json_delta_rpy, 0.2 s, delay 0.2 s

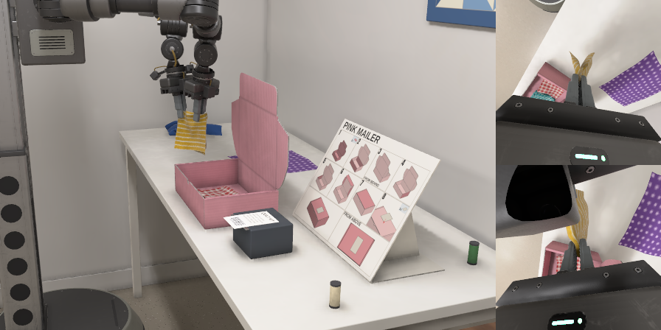R 468 -153 988, -9 15 -99, 85 52 0, 8. L 427 -88 986, 9 -15 -99, 85 53 0, 3. Base. Camera 66 -2036 1412, 27 92 -29, 96 -29 1

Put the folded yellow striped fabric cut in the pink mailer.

{"right": {"position": {"x": 0.4, "y": -0.9, "z": -0.2}, "grip": 0.04}, "left": {"grip": 0.04}, "base": {"forward": 0.0, "left": 0.0, "turn_left": -6.8}}
